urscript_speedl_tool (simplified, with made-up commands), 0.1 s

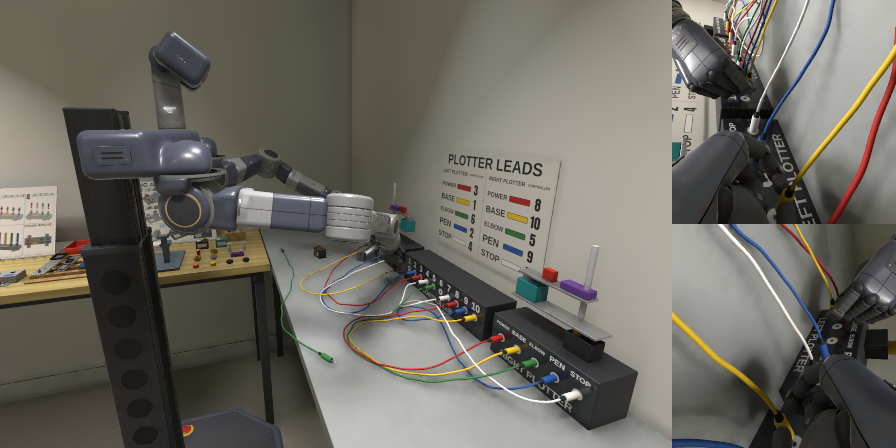R 207 442 1017, 59 80 8, -29 12 95, 1, tips 17 35 106, 19 57 108, 7 45 62, -10 43 56, -23 42 51. L 144 441 1223, 58 78 23, -34 -2 94, 1, tips 18 -36 106, 20 -57 108, 7 -46 62, -10 -44 55, -22 -42 51. Base. Camera 486, 0 27 96, 100 1 0

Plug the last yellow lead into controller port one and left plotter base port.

right: speedl(in_tool([-0.015, -0.002, 0.017, 0.00, 0.00, 0.00]), a=5)
right: rq_move(255)
right: set_thumb([0.000, 0.000, 0.000])
right: set_index([0.000, 0.000, 0.000])
right: set_middle([0.000, 0.000, 0.000])
right: set_ring([0.000, 0.000, 0.000])
right: set_little([0.000, 0.000, 0.000])
left: speedl(in_tool([-0.007, -0.001, 0.016, 0.00, 0.00, 0.00]), a=5)
left: rq_move(255)
left: set_thumb([0.000, 0.000, 0.000])
left: set_index([0.000, 0.000, 0.000])
left: set_middle([0.000, 0.000, 0.000])
left: set_ring([0.000, 0.000, 0.000])
left: set_little([0.000, 0.000, 0.000])
set_base([0.000, 0.000, 0.00])
